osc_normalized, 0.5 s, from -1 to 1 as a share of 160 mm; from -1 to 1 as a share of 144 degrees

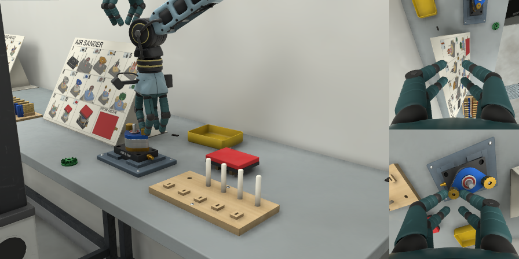R 275 -36 974, 0 -1 -100, 32 95 -1, 18, tips 19 -17 131, 19 17 131, -19 16 131, -19 -16 131. L 373 192 1213, 0 0 -100, -99 10 0, 26, tips 19 21 131, 19 -21 131, -19 -21 131, -19 21 131. Base. Camera -324 -785 1258, 67 68 -29, 71 -70 -1

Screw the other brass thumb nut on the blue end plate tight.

[-0.102, -0.059, -0.002, -0.001, 0.001, -0.420, 0.99, 0.000, 0.072, -0.032, 0.000, -0.112, -0.048, 0.000, -0.114, -0.050, 0.000, 0.109, -0.047, 0.000, -0.002, 0.000, 0.000, 0.000, 0.000, 0.53, 0.000, 0.000, 0.000, 0.000, 0.000, 0.000, 0.000, 0.000, 0.000, 0.000, 0.000, 0.000, 0.000, 0.000, 0.000]
